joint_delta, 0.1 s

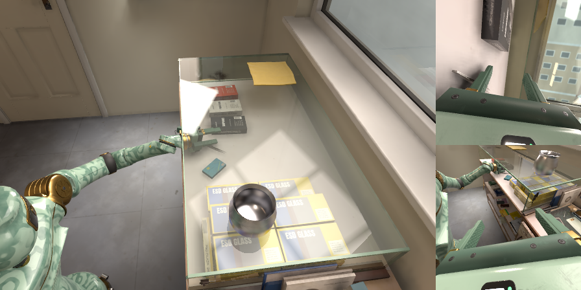R joints 53 74 33 143 -77 80 -33, 421 -203 971, 44 81 -40, 90 -35 28, 110. L joints 49 53 0 102 30 -50 -49, 750 518 813, 96 26 -14, 17 -10 98, 65. Torso joints 23. Camera 653 -276 1606, 9 68 -73, 99 -12 1

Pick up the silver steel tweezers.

R501501499500500498500500 L486459528539442417551501
